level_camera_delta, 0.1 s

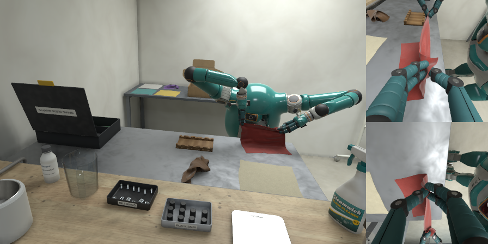R 369 489 1304, 14 99 -3, 16 0 99, 0, tips 0 -5 146, 12 5 148, -12 7 147. L 590 513 1269, -81 57 13, 16 0 99, 0, tips 0 5 146, 12 -4 147, -12 -5 147. Base. Camera 621, 1 36 93, 100 -3 0

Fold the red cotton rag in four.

R500503504500500500500t500510496i500492496m500493497 L501504503501500500500t500493497i500506497m500507497 B500500500
